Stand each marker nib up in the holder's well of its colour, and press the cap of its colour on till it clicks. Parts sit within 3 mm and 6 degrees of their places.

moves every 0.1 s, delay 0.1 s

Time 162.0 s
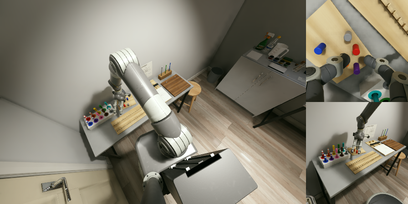C558 R423719384498600495479494402025t500475675i530625657m500523678r470625656e467573343

R500506500500499499500
R500512499501499499500
R499516499e491510500
R499516499
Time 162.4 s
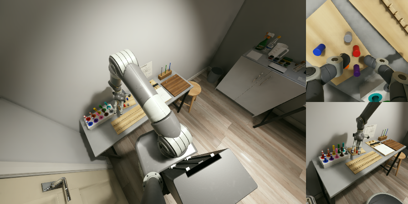C558 R423722384499600495480495402025t500475675i530625657m500523678r470625656e465576343

R500513500
R501510500t500503500m500496500
R500506500t500504500m500495500
R500503500m500495500
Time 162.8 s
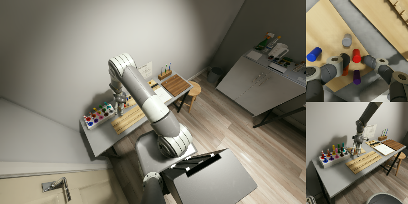C558 R423728384499600495480495402022t500476675i530625657m500521678r470625656e464580344

Rt500504500m500495500
R500501500t500504500m500495500
R500500500t500501501m500499500
R500498500t500502499i500498502m500494497r500498502
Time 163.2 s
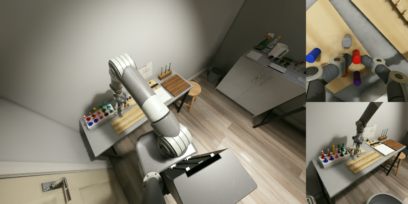C558 R423729384499600495479495402014t500479676i530625657m500517679r470625656e464580344

R500490500t500507497i500493506m500487494r500493506
R499480499t500511496i500493506m500483493r500493506
R494468496t500510496i500492506r500493506
R487460493t500511496i500492506r500492506
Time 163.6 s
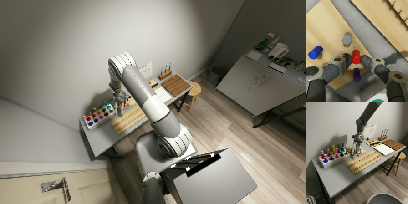C558 R423722384499600496479496402012t500480675i530619662m500515677r470619662e465574342

R477459489i500492506r500492506
R471462485i500492505r500492506
R467465482t500510496i500492505r500492505e489487477
R464467481i500492505
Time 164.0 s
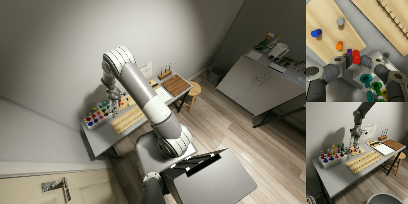C558 R412705379499600496479496402012t500480675i530608669m500515677r470610669e463565333

R462471480i500492505r500497502
R460476480i500492504r500496502
R458483479
R456489478
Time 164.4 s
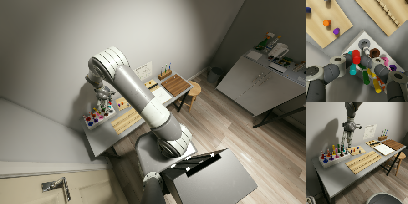C558 R395693370499600496479496402012t500480675i530599675m500515677r470604673e457564325

R455495477i500497501r500497502
R455499476r500496502
R455501476e475523486
R454500477r500499500e475526485
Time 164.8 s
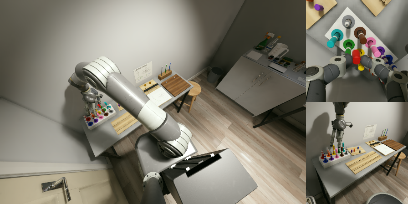C558 R375691359500600495479495402012t500480675i530595676m500515677r470599675e447573319

R454500477r500499500
R455501477
R459503478r500497501
R464506481
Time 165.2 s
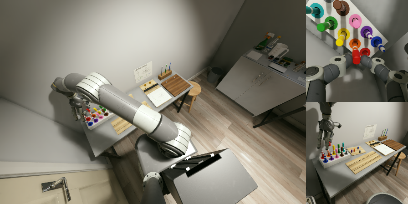C558 R355691349500600495479495402012t500480675i530595676m500515677r470597675e437587314

R475509488
R486509494
R495505498
hold
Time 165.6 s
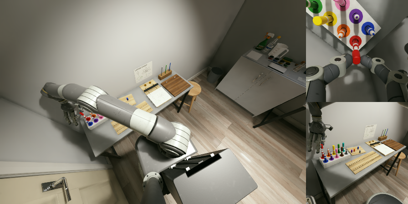C558 R345694344500600495479495402012t500480675i530595676m500515677r470595676e433597312

hold
hold
R499507501499500500500t500512495i500501500m500481492
R499514501t500519491m500471485r500501499
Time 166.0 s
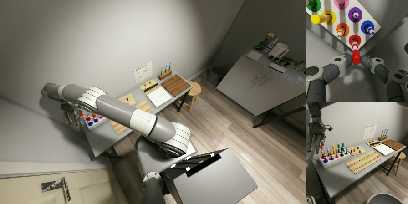C558 R345695344499600495479495402012t500480675i530595676m500515677r470595676e433599312

R499518501t500521491m500469484
R499515500i500499500m500468484r500500501
R500513500r500499501
R500511500
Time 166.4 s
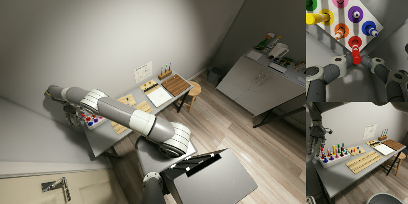C558 R344702344499600495479495402010t500482675i530595676m500515677r470596676e432604313

R501511500
R501509500
R501509500
hold
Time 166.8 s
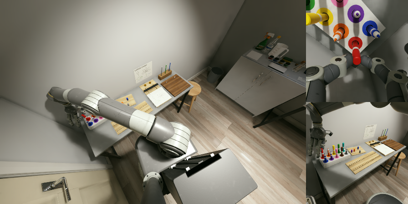C558 R344704345499600495479495402010t500482674i530595676m500515677r470594677e432605313

hold
R501505500t500515494m500475489
R501502500t500505498m500491497
R501501500t500499500m500501500
R501498500t500498500m500502500
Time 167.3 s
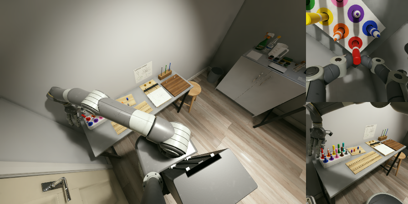C558 R344704345499600495479495402012t500481675i530595676m500516677r470594677e432604313

R501488500t500497500m500503500
R504479502500499500500t500497500m500503500
R519478512499497500500t500497500
R535485523499495500500t500498500i500511494m500503500r500511494
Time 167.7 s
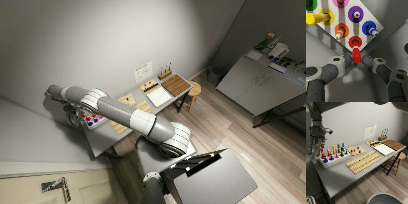C558 R346698345499600495481494402019t500478675i530595676m500520678r470594677e435596314

R544492530499493500500t500498501i500520489m500503500r500519490
R546495531499493500500i500520488r500523486
R546498530499493499500t500498501i500517488e522473517
R546499530499493499500i500511491e521478517
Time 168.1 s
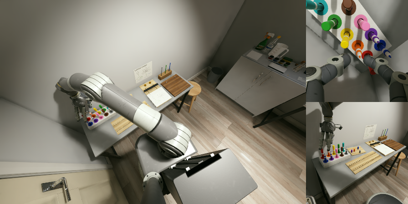C558 R365694358499600493491493401024t500475676i530614665m500523678r470616665e445580322

R546500531498493500500i500508494r500505496e523482519
R546500531498493500500r500505496
R546500531499493499500r500505496
R545504529499493499500r500505496
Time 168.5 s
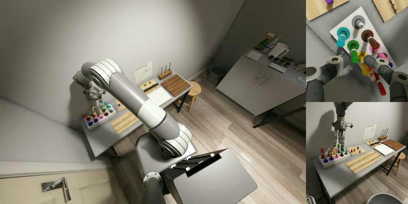C558 R386694371500600491502491400025t500475676i530625657m500523678r470621661e456572331

R540517526499494500500
R535531523499495500500
R528540518499496499500
R521541514500497500500i500500499
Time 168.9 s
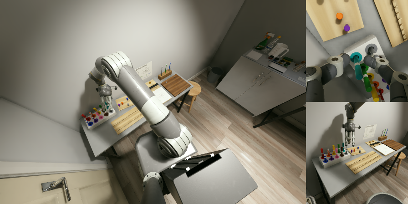C558 R403704382501599490511489401025t500475676i530624657m500523678r470624657e462576340

R514534509500498500500
R509523506i500501498
R504513503i500503497
R502507501i500503497
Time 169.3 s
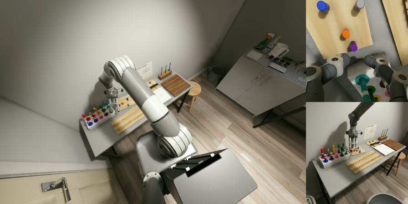C558 R408717386502599489514489402025t500475676i530620661m500523678r470624657e462583345

Ri500503497
hold
Ri500503497
R500500500i500506494
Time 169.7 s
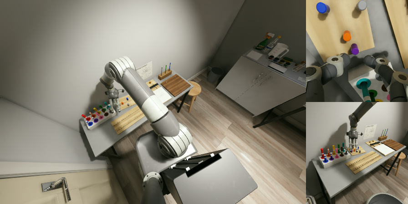C558 R409718386502599489513489402025t500475676i530618663m500523678r470624657e462583345

hold
hold
hold
hold
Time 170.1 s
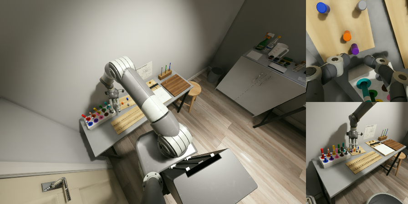C558 R409719386502599489513489401025t500475676i530619662m500523678r470624657e462583345

hold
hold
R501506500
R501513500e495508500
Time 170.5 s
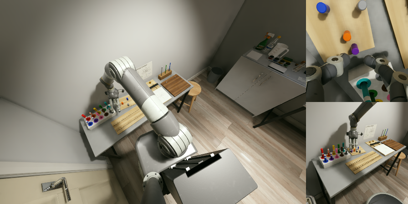C558 R409719386502599489513489401025t500475676i530619662m500523678r470624657e462584345

R501517500
R500516500
R500514500
R500511500501499501500t500504500m500497500
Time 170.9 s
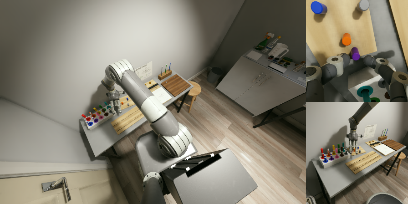C558 R409726386502599489513489402025t500475676i530619662m500523678r470624657e460589346

R500507499t500505500m500496500
R500502500500500500500t500505500m500496500
R500501500t500505500m500496500
Rt500505500m500496500
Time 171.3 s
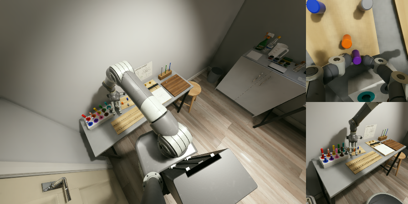C558 R409729386501599490514490402017t500479676i530619662m500519678r470624657e460590346

Rt500501500m500499500
R500497500t500504498i500504496m500493497r500498502
R500489500t500508497i500501499m500486495r500494505
R499479499t500511496i500497503m500483493r500493506
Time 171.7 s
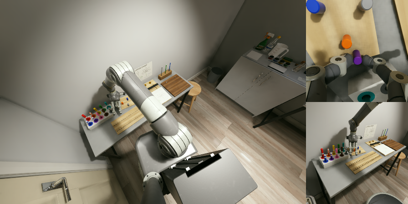C558 R409728386502599490514490402014t500481676i530618663m500518678r470624658e460589346

R496467496t500510496i500495504r500492506
R491458491t500511496i500494504m500484494r500492506
R485456485i500494504r500492506
R480457480i500495503r500492505
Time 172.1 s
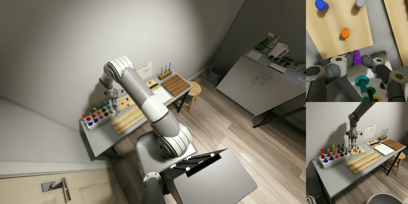C558 R406712383501600490514490401012t500482676i530612668m500517677r470614666e462577341

R477460476i500494504r500492505
R475464474i500493504r500492505e492482477
R472470471r500492505
R468477468
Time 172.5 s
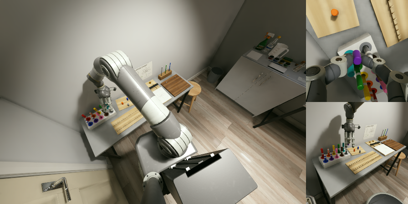C558 R395695373501600490514490402012t500482676i530604672m500517677r470604672e459568331

R465488465i500496502
R464497464
R464501463
R464501464i500497501
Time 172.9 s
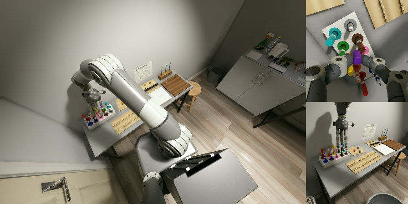C558 R380691357502599490514490402012t500482676i530600674m500517677r470600675e452570323

R467502466
R471505470i500497501
R480508479i500497501
R489509489e491509492
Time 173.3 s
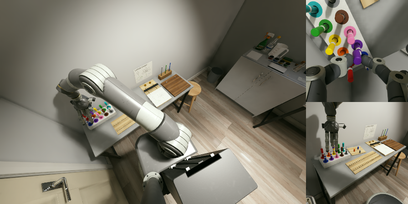C558 R366692343502599490514490402012t500482676i530597675m500517677r470600675e444576318

R496506497
hold
R500500500
hold
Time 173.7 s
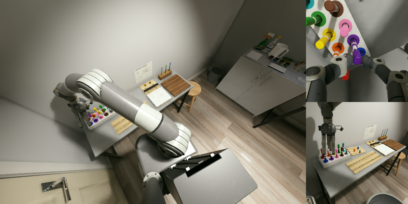C558 R364694341502599490514490402012t500482676i530595676m500517677r470600675e443577316

R500501500t500513495i500501500m500480492r500500499
R501507500501500500500t500520491i500502499m500470485r500501499
R501513500503500500500t500521490i500501500m500468484r500499500
R500516500t500522490i500499500m500468484r500496501
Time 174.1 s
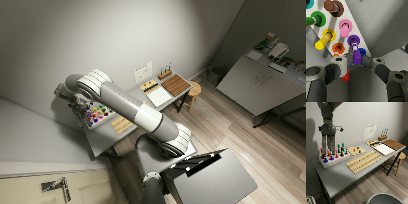C558 R364698341502600492514492401011t500482675i530596676m500516677r470599674e442578316

R500515500
R500513501r500497501
R500512500
R500510500
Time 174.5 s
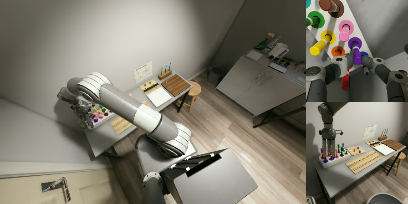C558 R364704341502600492514492401010t500483675i530595676m500517677r470595676e441582316

R500508500
R501508500
hold
hold
hold
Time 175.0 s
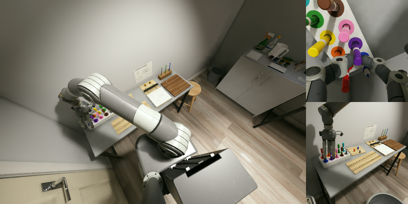C558 R363704342501600492514492401010t500483675i530595676m500517677r470595676e440583317

R501504500t500510496m500483493
R501501499t500499500m500499500
R501499499t500498500m500501500
R501496500t500497500m500502500
R501488500t500497500m500503500
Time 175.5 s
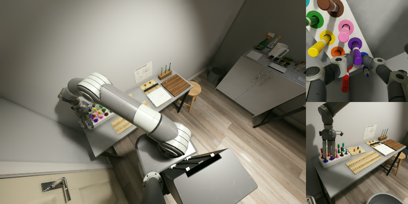C558 R364704341502600492514492401015t500481675i530595676m500519678r470595676e441582316

R503480502t500497500
R514481514500501500500t500497500i500504498r500504498
R528488527t500497500i500517491m500502500r500515492
R536493535500502500500t500497500i500520489r500517491
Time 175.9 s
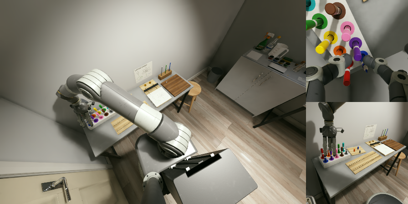C558 R368697346501600493513493401020t500478675i530597675m500522678r470597675e446575319

R537495537500502500500i500516490r500520487
R538496536500502500500i500514490r500516489e519486515
R538498537501502500500i500510492r500511491
R538498537501502500500t500499500i500507494r500506495
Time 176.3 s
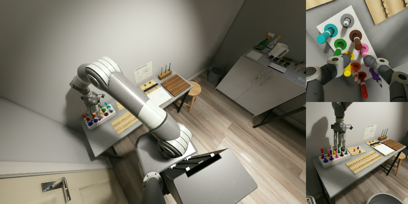C558 R385695361500600493511493401024t500476675i530619662m500523678r470621660e455568326

R539499537501502500500i500504497
R537502537500502500500
R536509535500502499500
R532521531501502499500r500505496
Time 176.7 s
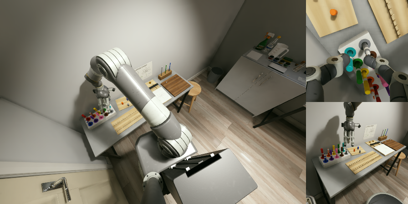C558 R402696378500600494508494400025t500475675i530625657m500523678r470621661e464567335

R528533526
R523539522500501500500r500503497e501522518
R518538518
R511530511501501500500
